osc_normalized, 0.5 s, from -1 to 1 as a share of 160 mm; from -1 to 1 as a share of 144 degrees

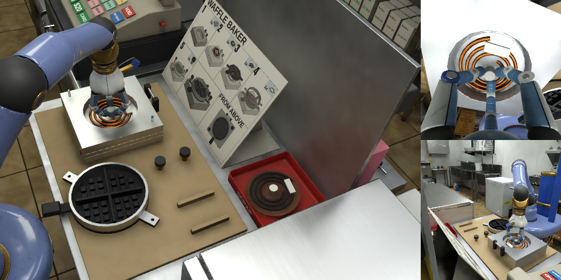R 478 276 78, 1 1 -100, -26 -97 -2, 20, tips 0 -20 145, 14 8 144, -14 8 144. Base. Camera 256 -578 938, 37 56 -74, 88 -46 8

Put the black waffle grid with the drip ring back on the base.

[-0.123, -0.307, 0.201, 0.007, -0.047, 0.184, 0.12, 0.000, -0.116, 0.014, 0.124, 0.076, 0.016, -0.124, 0.071, 0.015, 0.000, 0.000, 0.000]
